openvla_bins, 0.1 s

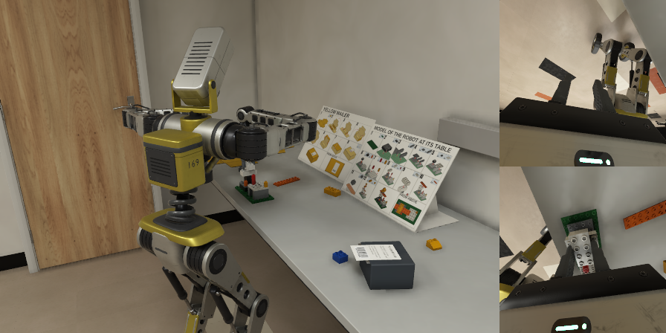R -6 -12 1706, 4 95 32, 92 -16 35, 30. L -263 -32 1813, -21 98 -1, 79 16 -59, 40. Base. Camera 644, -4 -95 -32

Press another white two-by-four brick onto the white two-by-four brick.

128 130 129 128 128 128 0 128 128 128 128 128 128 93 128 128 128
